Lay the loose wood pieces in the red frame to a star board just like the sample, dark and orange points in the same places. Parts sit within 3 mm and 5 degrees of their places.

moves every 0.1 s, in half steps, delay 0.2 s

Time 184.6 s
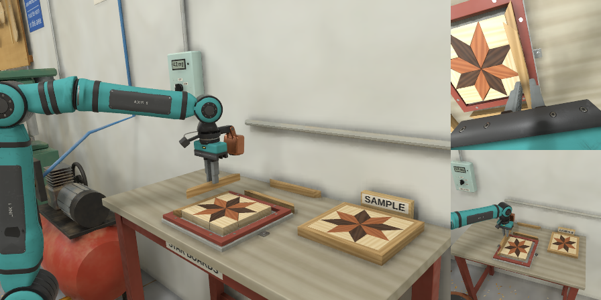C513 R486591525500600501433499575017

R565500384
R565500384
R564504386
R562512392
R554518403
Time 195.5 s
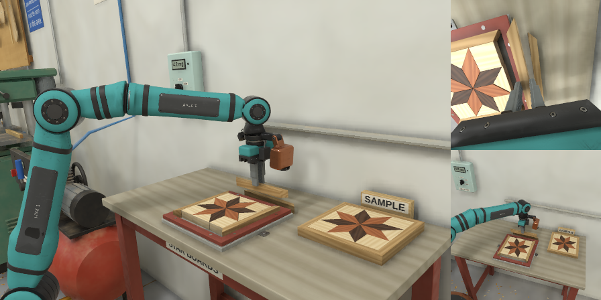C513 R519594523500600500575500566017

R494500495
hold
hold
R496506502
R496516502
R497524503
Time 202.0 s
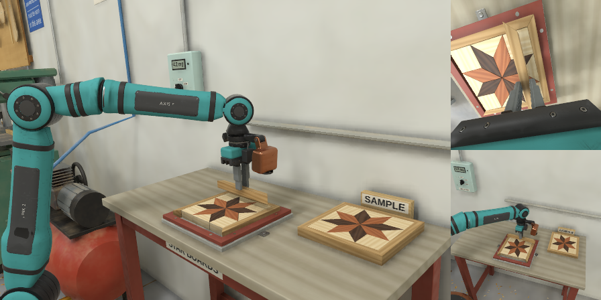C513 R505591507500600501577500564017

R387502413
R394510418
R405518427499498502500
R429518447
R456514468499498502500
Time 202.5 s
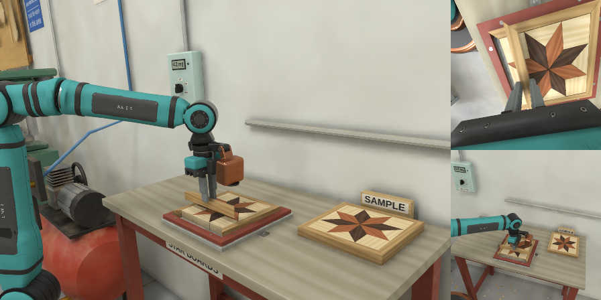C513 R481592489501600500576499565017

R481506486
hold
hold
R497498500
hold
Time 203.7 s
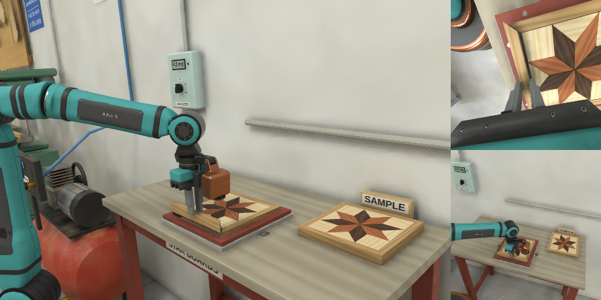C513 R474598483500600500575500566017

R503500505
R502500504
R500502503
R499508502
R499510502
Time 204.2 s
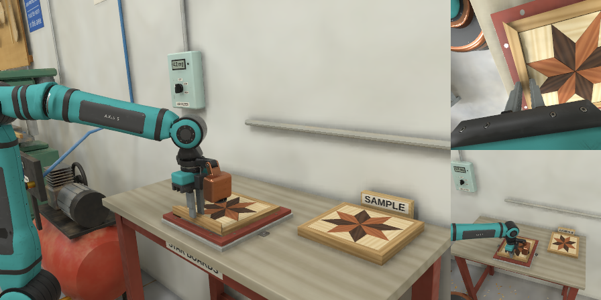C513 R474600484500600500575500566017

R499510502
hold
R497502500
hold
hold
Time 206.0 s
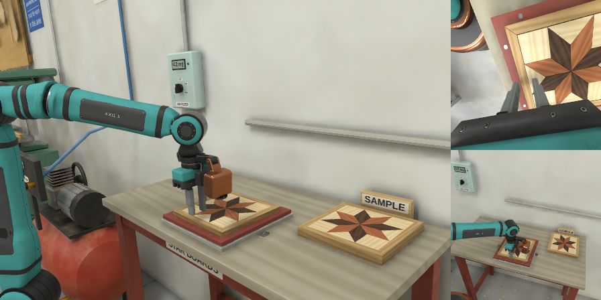C513 R475596486500600500575500566028

R528400599500500500540
R526404595500500500521
R523410586
R516430564
R510454540
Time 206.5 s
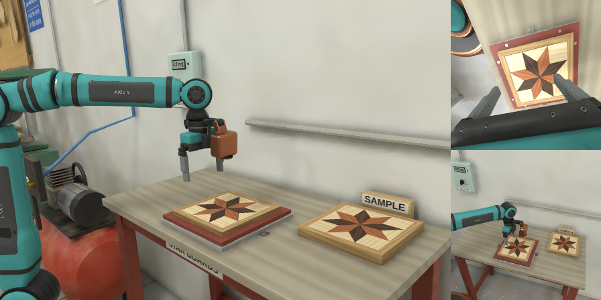C513 R481575504500600499575501566110

R503478518
R499490507
hold
hold
hold
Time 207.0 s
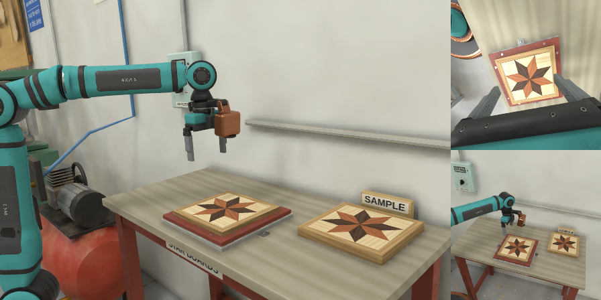C513 R483565513500600499575501566110

hold
hold
hold
hold
hold
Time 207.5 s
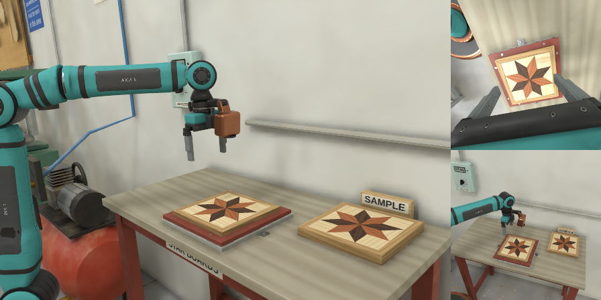C513 R483565513500600500575500566110

hold
hold
hold
hold
hold
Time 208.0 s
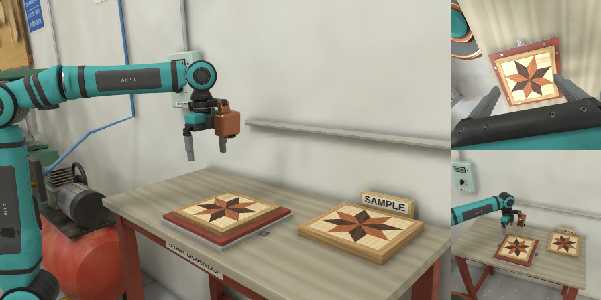C513 R483565513500600500575500566110

done
